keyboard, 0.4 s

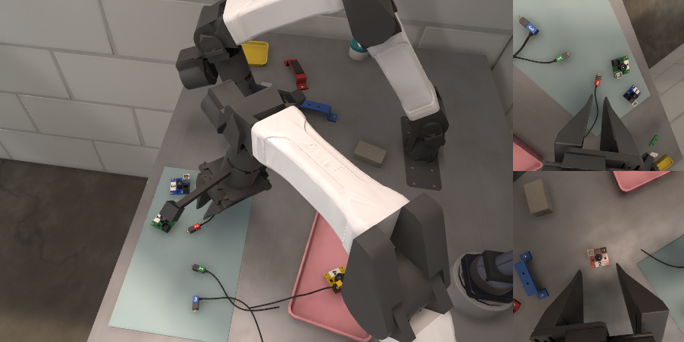R 59 608 536, 34 92 -20, -52 1 -86, 58. L -76 598 362, -25 96 9, -56 -22 80, 20. Camera 661, 2 80 60, 100 -2 0

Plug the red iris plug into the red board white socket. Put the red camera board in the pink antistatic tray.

L> f3 s2 k1 e1 x1
